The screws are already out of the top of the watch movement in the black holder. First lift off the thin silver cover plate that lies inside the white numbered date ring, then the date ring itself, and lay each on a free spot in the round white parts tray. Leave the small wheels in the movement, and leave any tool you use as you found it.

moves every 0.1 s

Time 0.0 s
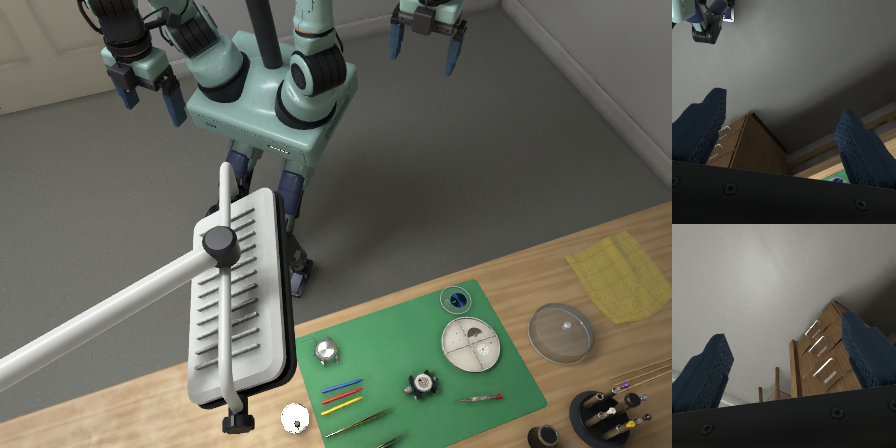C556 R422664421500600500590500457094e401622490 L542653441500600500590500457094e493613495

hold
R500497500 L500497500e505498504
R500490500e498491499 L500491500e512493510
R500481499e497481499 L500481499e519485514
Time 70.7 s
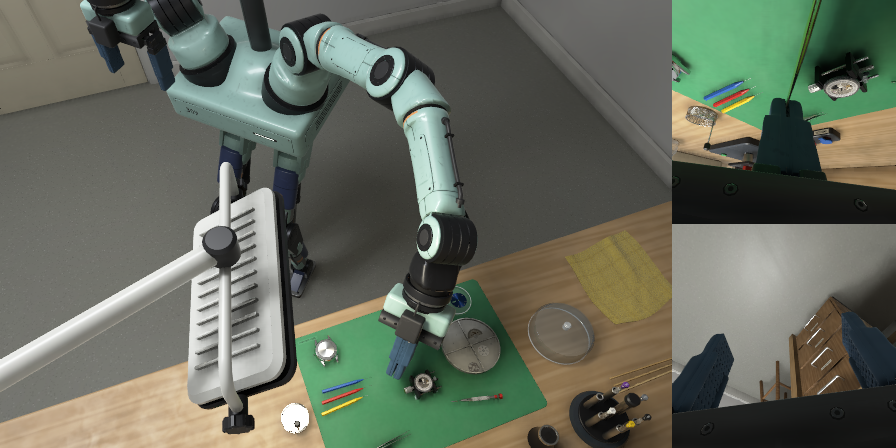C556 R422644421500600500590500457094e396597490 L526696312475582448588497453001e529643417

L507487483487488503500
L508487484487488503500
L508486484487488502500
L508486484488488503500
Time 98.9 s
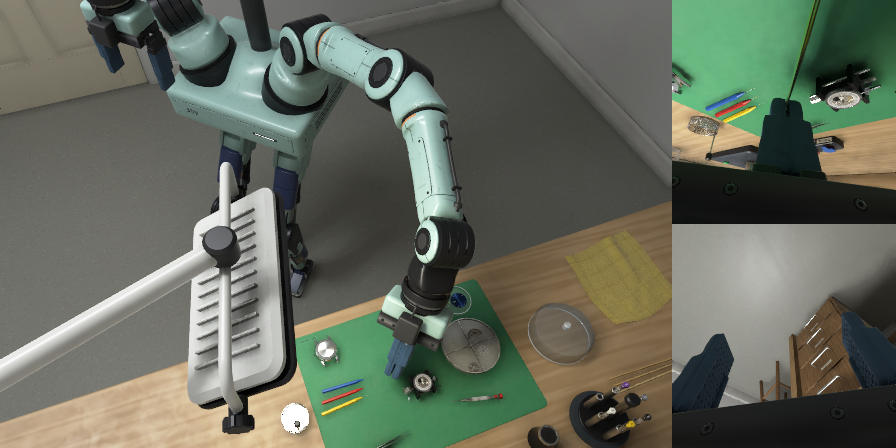C556 R422644421500600500590500457094e396597490 L525698313475583450588497452001e529643416

L509483483487487503500e509488511
L509485482486486503500e508488511
L509484482485485503500e506489510
L509485482486485503500e501489507
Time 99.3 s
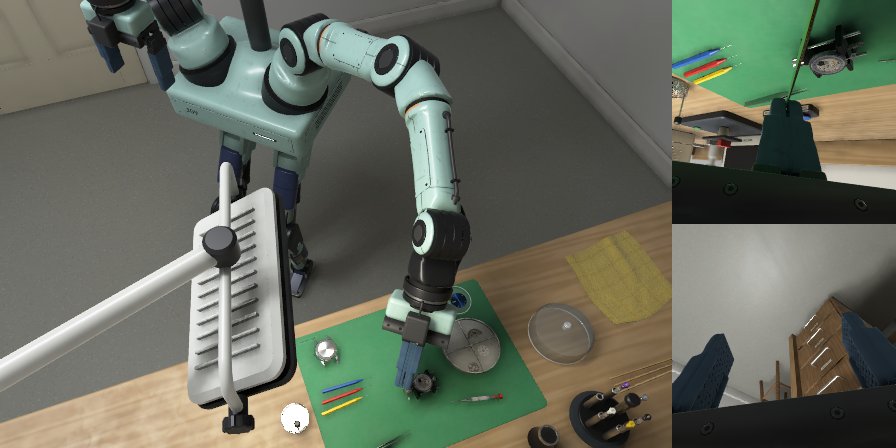C556 R422644420500600500590500457094e396597490 L528693307482573434594494468001e531639419

L510485483486485502500e498490505
L510484483486485503500
L509484482486485502500
L510485482486485503500
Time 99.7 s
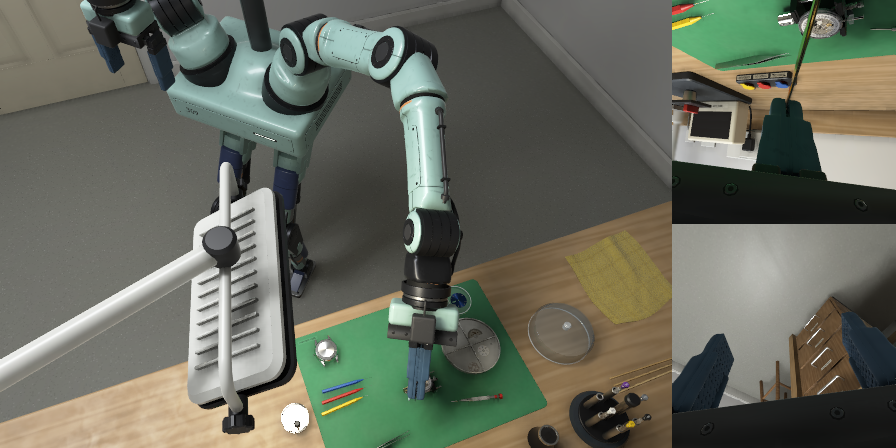C556 R422644421500600500590500457094e396597490 L532688301493560420599493486001e530636421

L510484482486485502500
L510485483486485503500
L510484483486486502500
L510485484486486503500
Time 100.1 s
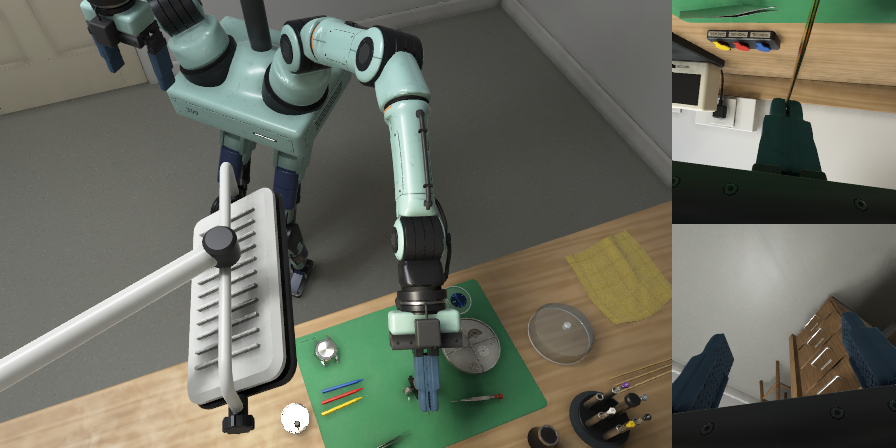C556 R422644421500600500590500457094e396597490 L535682295506546412600496504001e524633418

L510486485487487502500
L509490487488488502500
L507494489491491501500
L505500492494494501500
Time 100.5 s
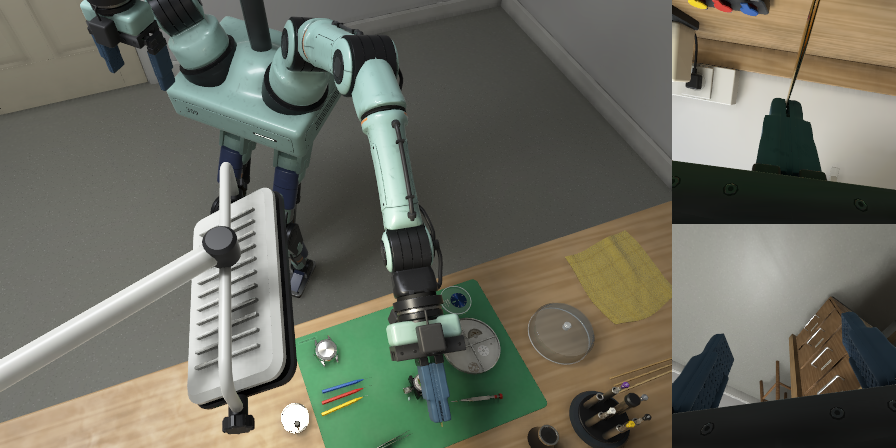C556 R422644421500600500590500457094e396597490 L538679291517535408598500518001e514633414

L503505495
L502507497499498500500
L501507498
hold
